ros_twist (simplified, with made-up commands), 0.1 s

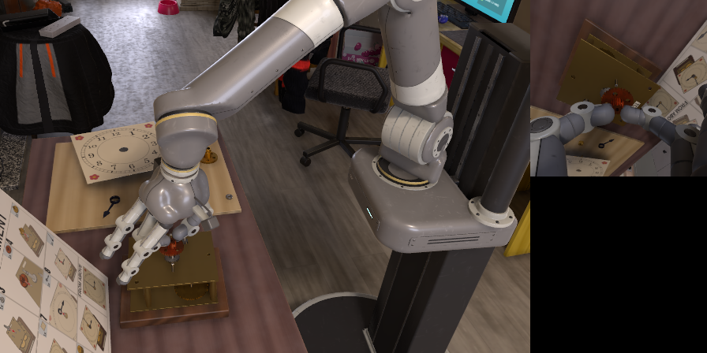R 580 156 995, 11 -14 -98, 86 51 3, 7, tips 0 -17 158, 30 108 169, 0 13 160, -30 108 169. Base. Camera 568 834 1640, -18 -79 -59, -98 17 7

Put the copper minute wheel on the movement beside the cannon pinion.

twist: {linear: {x: 0.001, y: 0.007, z: -0.103}, angular: {x: -0.02, y: 0.04, z: 0.00}}
gripper: {position: 0.000}
thumb: {thumb_x: 0.000, thumb_y: 0.000, thumb_z: 0.000}
index: {index_x: 0.000, index_y: 0.000, index_z: 0.000}
middle: {middle_x: 0.000, middle_y: 0.000, middle_z: 0.000}
ring: {ring_x: 0.000, ring_y: 0.000, ring_z: 0.000}
cmd_vel: {linear: {x: 0.000, y: 0.000}, angular: {z: 0.00}}
